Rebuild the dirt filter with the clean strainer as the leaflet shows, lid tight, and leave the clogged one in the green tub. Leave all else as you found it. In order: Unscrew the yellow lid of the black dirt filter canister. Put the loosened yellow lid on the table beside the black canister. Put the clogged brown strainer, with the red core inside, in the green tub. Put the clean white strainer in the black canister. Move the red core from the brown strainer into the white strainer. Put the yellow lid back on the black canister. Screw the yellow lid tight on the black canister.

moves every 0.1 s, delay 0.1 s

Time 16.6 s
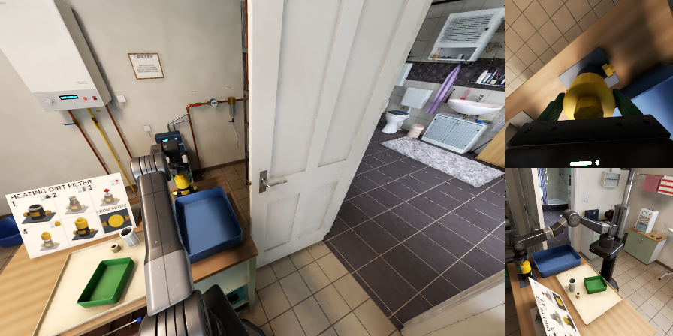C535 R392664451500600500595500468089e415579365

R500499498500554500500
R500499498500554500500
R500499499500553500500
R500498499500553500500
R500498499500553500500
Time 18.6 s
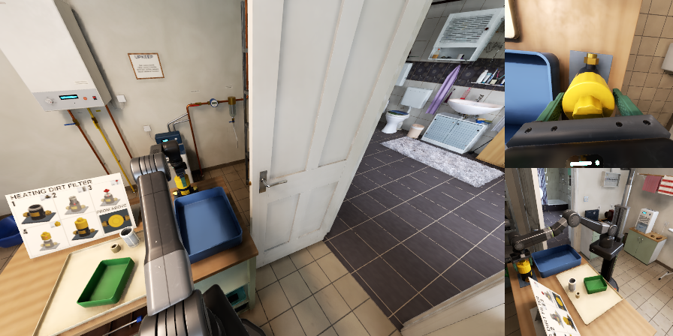C535 R391664450500600500451500587089e415579364

hold
R501499499500500500478
hold
hold
hold
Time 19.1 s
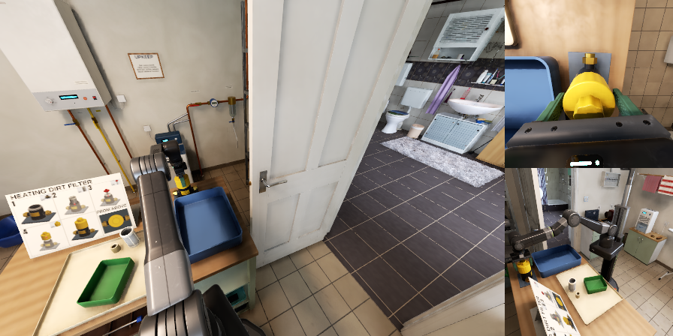C535 R392664450500600500452500588080e415579364

hold
hold
R500499498500495500500
R500499498500476500500
R500499498500456500500
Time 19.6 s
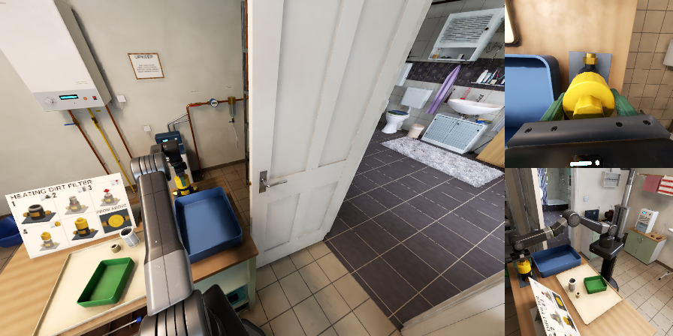C535 R392664450500600500439500579079e415579364

R500499498500448500500
R500499498500447500500
R500499498500447500500
R500499498500447500500
R500499498500446500500
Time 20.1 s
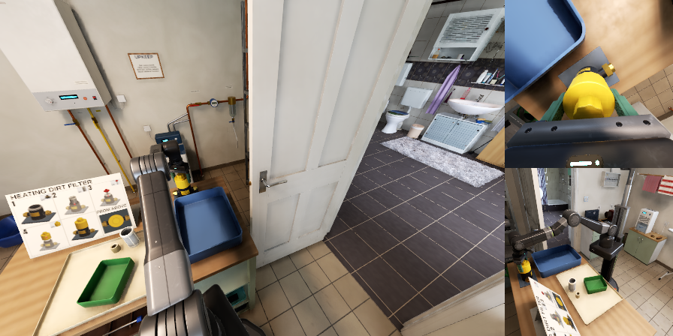C535 R392664450500600500400500492079e415579364

R500499498500446500500
R500499498500447500500
R500499498500447500500
R500499498500447500500
R500499498500447500500
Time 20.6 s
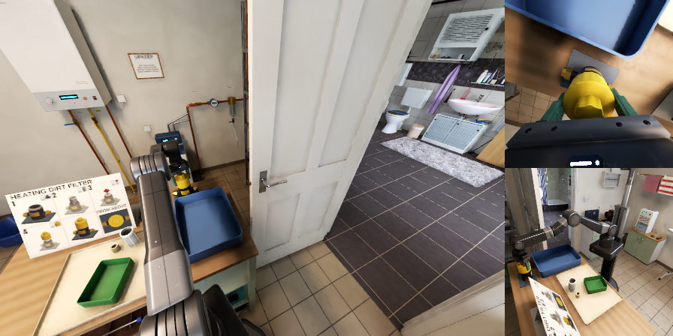C535 R392664450500600500453500412079e415579364

R500499498500446500500
R500499498500446500500
R500499498500447500500
R500499498500447500500
R500499499500447500500
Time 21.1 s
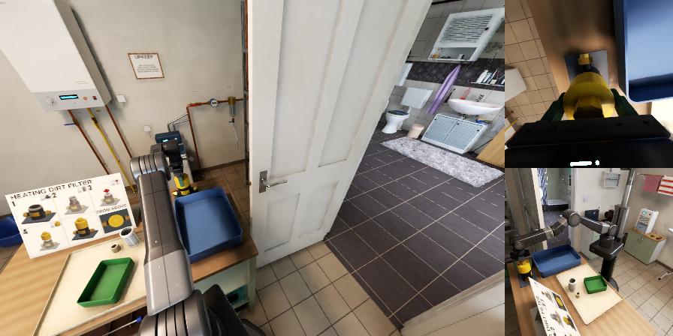C535 R391664450500600500550500413079e415579364

R500499499500447500500
R500499499500446500500
R500499499500446500500
R500499499500447500500
R500499499500452500500
